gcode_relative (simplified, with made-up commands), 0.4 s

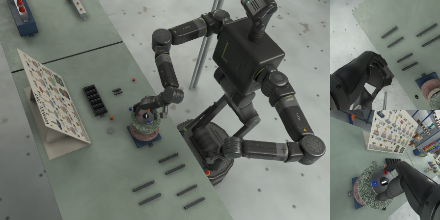R 524 -2 1023, 2 -1 -100, 75 -67 2, 85, tips 14 -3 125, 24 97 127, 6 97 125, -10 43 56, -22 42 51. L 393 320 1047, 8 -75 -66, 1 -66 75, 40, tips 15 -19 124, 21 -74 125, 4 -75 125, -12 -75 122, -28 -77 109. Base. Camera 965 696 2294, -35 -45 -82, -87 48 11

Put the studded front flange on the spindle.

T1 G91 G1 X0.0 Y0.0 Z-4.8 A-0.1 B0.1 C2.2 S70.4
T2 G91 G1 X0.0 Y0.0 Z0.0 A0.0 B0.0 C0.0 S40.0
